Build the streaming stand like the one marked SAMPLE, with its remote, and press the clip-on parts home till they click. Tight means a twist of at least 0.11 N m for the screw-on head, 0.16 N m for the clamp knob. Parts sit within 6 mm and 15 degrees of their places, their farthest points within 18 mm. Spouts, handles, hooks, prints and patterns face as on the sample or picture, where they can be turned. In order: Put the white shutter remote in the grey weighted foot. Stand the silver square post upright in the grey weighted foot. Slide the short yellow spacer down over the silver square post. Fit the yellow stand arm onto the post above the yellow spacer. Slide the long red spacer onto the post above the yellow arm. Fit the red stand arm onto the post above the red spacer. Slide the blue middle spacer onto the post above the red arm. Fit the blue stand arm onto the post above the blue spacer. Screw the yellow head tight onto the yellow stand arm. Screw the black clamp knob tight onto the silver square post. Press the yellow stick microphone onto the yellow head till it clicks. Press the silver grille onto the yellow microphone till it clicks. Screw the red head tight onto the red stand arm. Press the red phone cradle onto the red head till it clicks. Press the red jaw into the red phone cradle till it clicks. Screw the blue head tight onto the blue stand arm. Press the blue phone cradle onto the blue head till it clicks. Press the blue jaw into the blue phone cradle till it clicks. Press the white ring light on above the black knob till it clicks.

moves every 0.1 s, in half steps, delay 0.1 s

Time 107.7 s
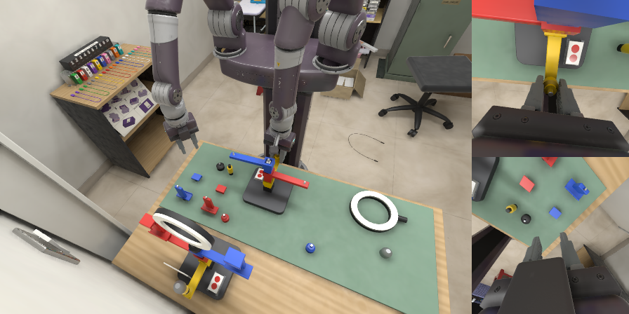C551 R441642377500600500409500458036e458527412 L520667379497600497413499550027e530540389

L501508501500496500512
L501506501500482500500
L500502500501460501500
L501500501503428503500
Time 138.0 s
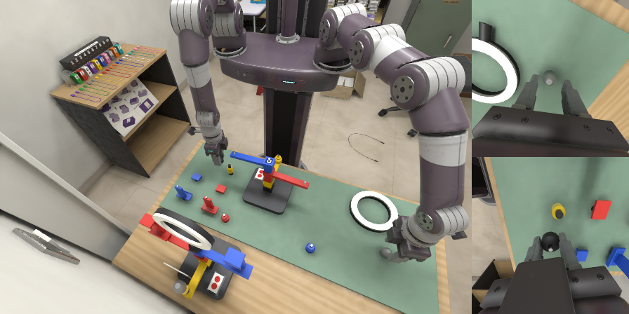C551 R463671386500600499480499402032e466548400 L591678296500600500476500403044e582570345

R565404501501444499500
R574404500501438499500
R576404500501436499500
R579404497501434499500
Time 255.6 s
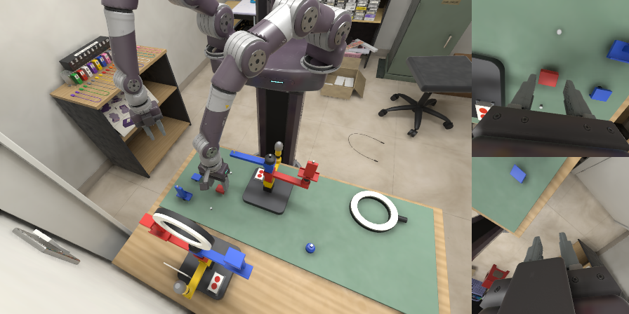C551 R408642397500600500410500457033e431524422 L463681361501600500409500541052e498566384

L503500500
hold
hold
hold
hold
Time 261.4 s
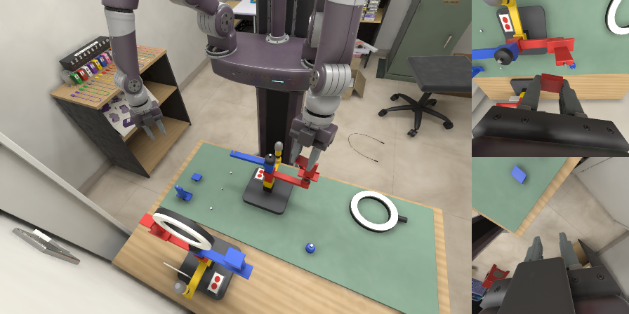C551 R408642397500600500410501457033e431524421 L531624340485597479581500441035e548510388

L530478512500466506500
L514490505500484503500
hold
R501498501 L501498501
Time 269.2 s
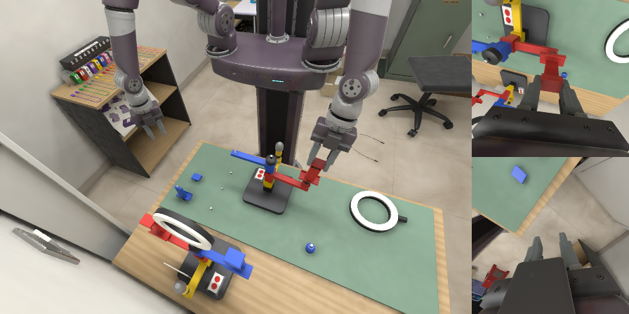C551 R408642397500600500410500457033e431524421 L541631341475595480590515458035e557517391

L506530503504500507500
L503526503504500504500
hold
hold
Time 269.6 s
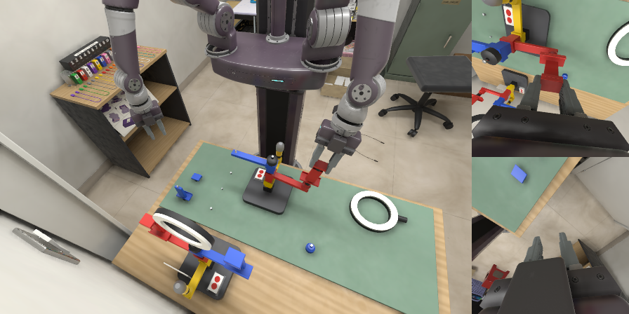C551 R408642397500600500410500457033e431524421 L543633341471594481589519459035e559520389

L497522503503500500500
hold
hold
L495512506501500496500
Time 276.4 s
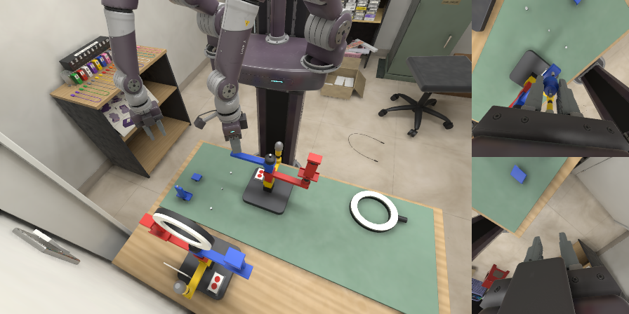C551 R408642396500600500410501457033e431524421 L484638370505600498491503600027e513521394

hold
L492506503500502500500
L482516505500504503500
L487518505500504503500
L499516504
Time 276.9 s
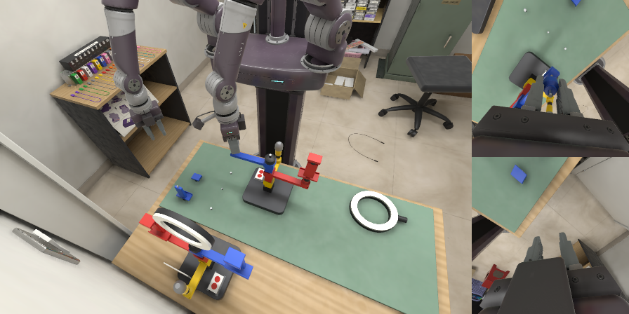C551 R408642397500600500410500457033e431524421 L482639370505600498493503600027e511523393

L507514504
L510512504
L507508501
L503506500
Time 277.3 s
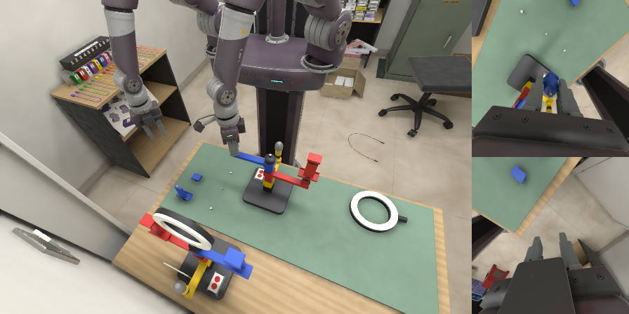C551 R408642397500600500410500457033e431524421 L482643371504600498493503600027e510524393

hold
hold
hold
L504502501
L503506500501504501500
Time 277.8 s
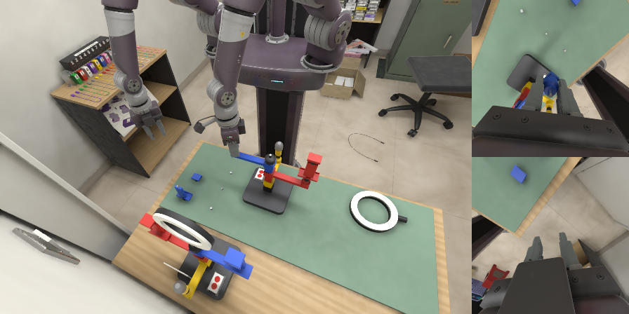C551 R408642397500600500410500457033e431524421 L482644371504600497493503600027e509525392

L503504500501524501500
L504502501503548500500
L504502501503580497500
L504502501503604497500
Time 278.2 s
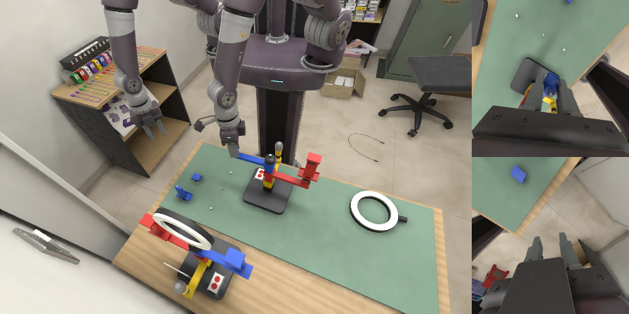C551 R408642397500600500410501457033e431524421 L482644371504600498510502599027e509525392

L504500501506616497500
L504500501506618497500
L504500501506618497500
L504502501504616498500
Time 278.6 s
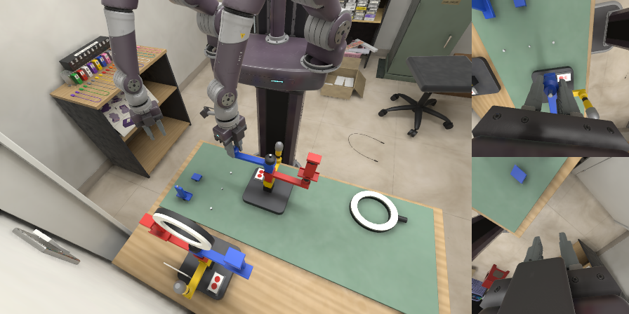C551 R408642397500600500410500457033e431524421 L482644371504600497577499564027e509525392

L504502501504616498500
L503500500503616497500
L503500500504618496500
L503502500506618497500
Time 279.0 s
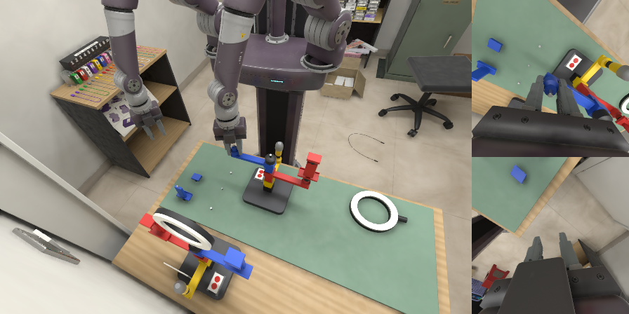C551 R408642397500600500410500457033e431524421 L482644371503600497599496486027e509525392

L504502501504618498500
L504502501504616498500
L504502501504616498500
L504502501506616497500
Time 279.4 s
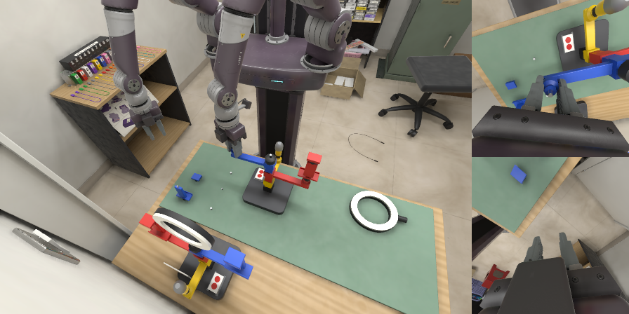C551 R408642397500600500410500457033e431524421 L482644371504600497555496417027e509525392

L504502501506618497500
L504502501506618497500
L504500501504616498500
L504500501504616498500
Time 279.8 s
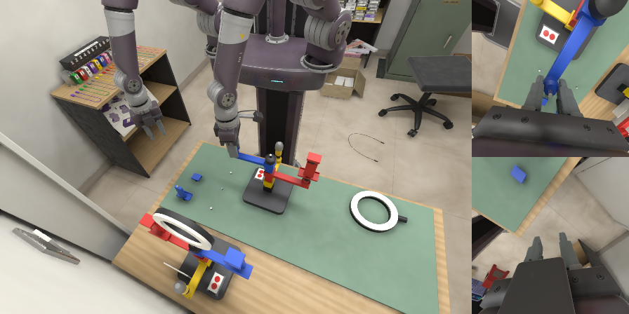C551 R408642397500600500410500457033e431524421 L482644371504600498475499403027e509526392

L504500501503618497500
L504500501503618497500
L504500501504616498500
L503500500504616498500
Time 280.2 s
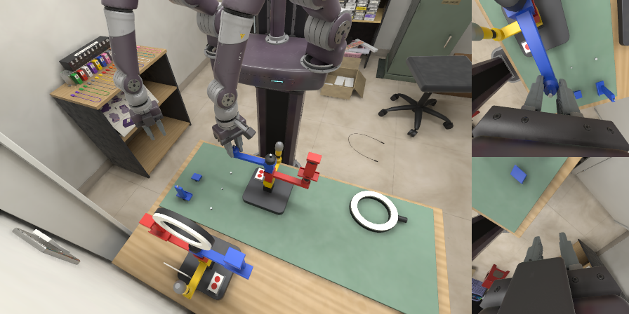C551 R408642397500600500410500457033e431524421 L482644371504600498411502454027e509525392

L503502500504616498500
L503502500503614497500
L504500501504594498500
L504500501503570500500
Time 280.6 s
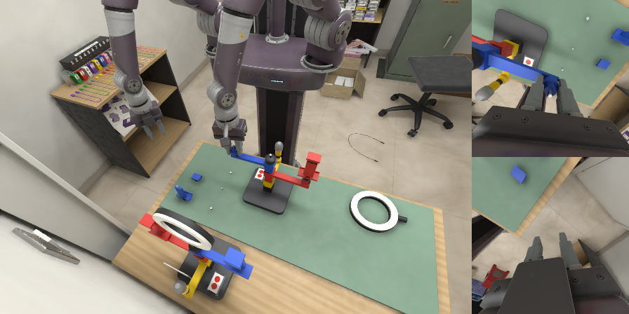C551 R408642397500600500410500457033e431524421 L482644371504600498406505534027e509526392

L504498501501538501500
L504494501
L503492500
L503492500500500500500
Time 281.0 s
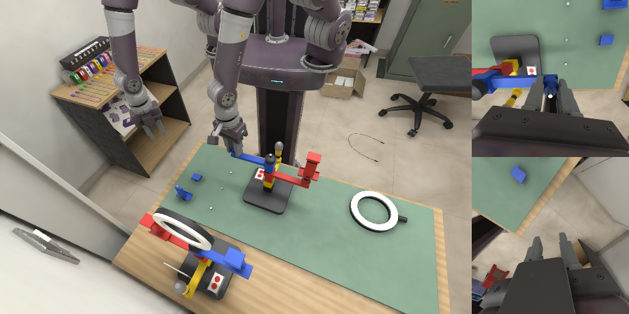C551 R408642397500600500410501457033e431524421 L482644371504600498422504562027e509525392

L503492500
hold
hold
hold
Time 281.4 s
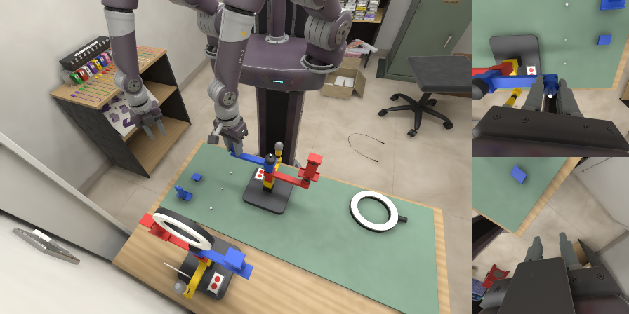C551 R408642397500600500410500457033e431524421 L482643371503600499422503562027e510524392

L504502501
L504506501499498499512
L504506501499482499500
L503504500499460501500
L503500500497428503500
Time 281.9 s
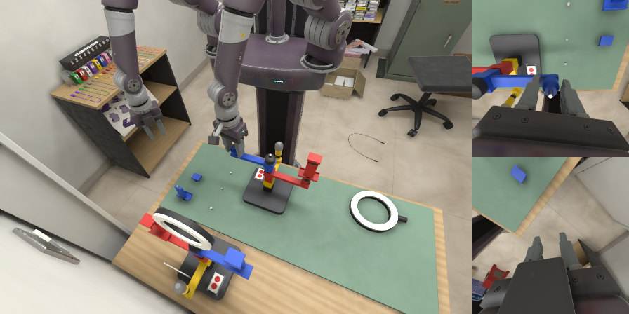C551 R408642397500600500410500457033e431524421 L482644371504600498419504558039e509525392

L501498501497402503500
L501498501496388502500
L501498501494386503500
L501498501494386503500
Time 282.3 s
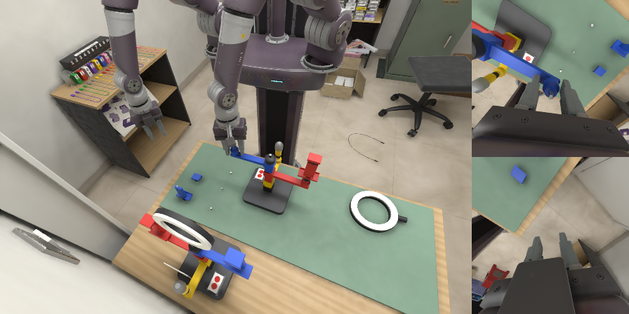C551 R408642397500600500410500457033e431524421 L482644371504600498400504499039e509526392

L504498501496384504500
L504498501496384504500
L503498500497386503500
Re501502501 L501498501497386503500e494498495
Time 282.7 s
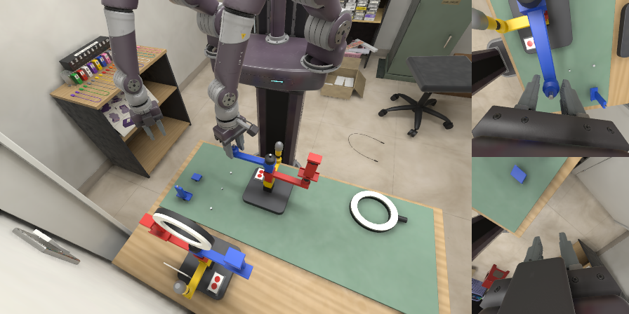C551 R408642397500600500410500457033e431524421 L482644371503600498433501426039e509525392

L501500501496384504500
L501500501496384504500
L503498500497386503500
L504498501497386503500
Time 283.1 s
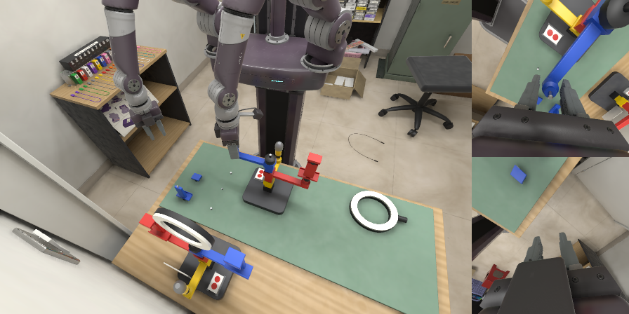C551 R408642397500600500410500457033e432524422 L482644371503600498509497400039e509525392

L504498501496384504500
L503498503496384504500
L501498501497386503500
L501500501497386503500
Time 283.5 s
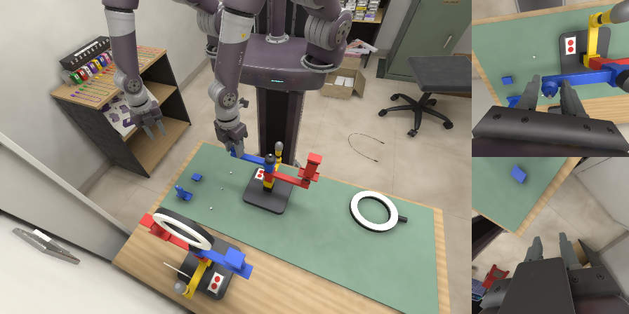C551 R408642397500600500410500457033e432524422 L482644371503600498579496439039e509525392

L503500500494384503500
L503498500494384503500
L501498501496386504500
L503498503496386504500
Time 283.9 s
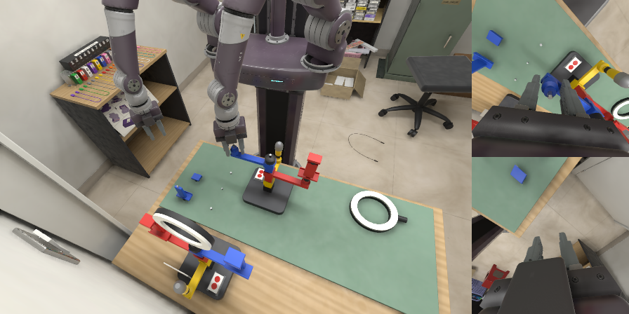C551 R408642397500600500410500457033e432524422 L482644371504600497600496507039e509526392

L504498501496386504500
L503498500496384504500
L503498500496384504500
L501498501497386503500
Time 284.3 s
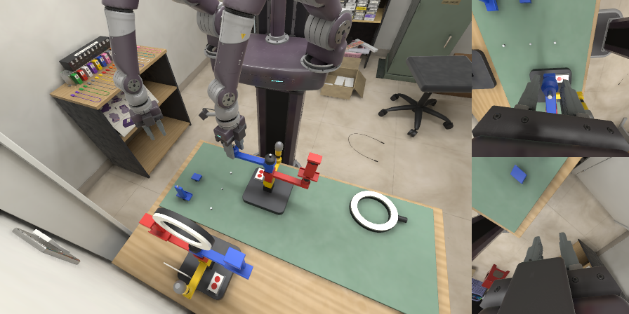C551 R408642397500600500410500457033e432524422 L482644371504600497554500584039e509526392

L503498503497390503500
L504500501497412503500
L503498500496446502461
L501498501500506500500
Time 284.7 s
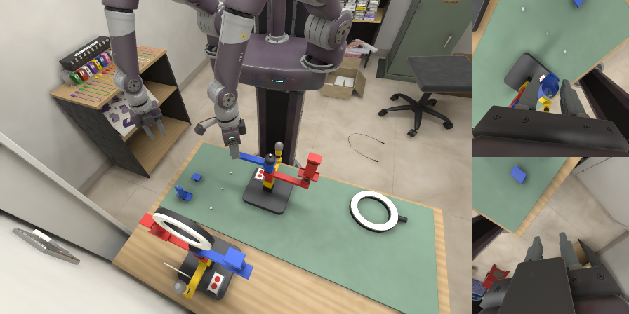C551 R408642397500600500410500457033e432524422 L482644371504600498482502598039e510526392

L501498501501562499500
L503498500503598497500
L503500500503612497500
L503500503506616497500
